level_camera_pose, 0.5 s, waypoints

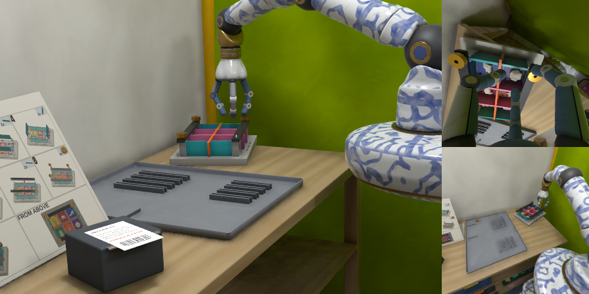R 16 390 2033, -1 100 -3, 90 0 -44, 47, tips 0 -27 147, 35 20 148, -23 13 146. Base. Camera 1286, -1 24 97, 100 4 0
R504598758499600497590500456047t500500500i500500500m500500500 B500500500

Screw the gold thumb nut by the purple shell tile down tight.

R504594758499600497590499456039i489494499 B500500501
